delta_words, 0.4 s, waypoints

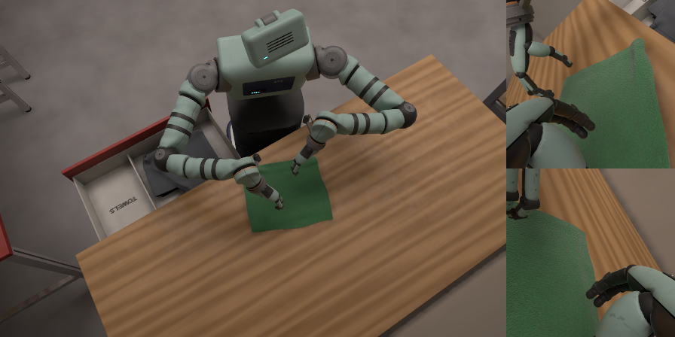R 17 1169 386, -8 100 4, 85 9 -52, 60, tips 13 3 104, 18 76 105, 3 76 105. L 135 1169 521, 6 100 7, 66 -9 74, 60, tips 13 -3 104, 18 -76 105, 4 -76 105. Base. Camera 1424, -3 92 40, 100 3 0

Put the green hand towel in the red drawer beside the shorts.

R right 51 down 6 near 37 tipnear 1 ccw 27 tipright 4 open 1t500499500i500501500m500499499 L left 42 down 6 away 1 tipnear 2 cw 27 tipleft 3 open 1t500500500i500500500m500499500 B500500500
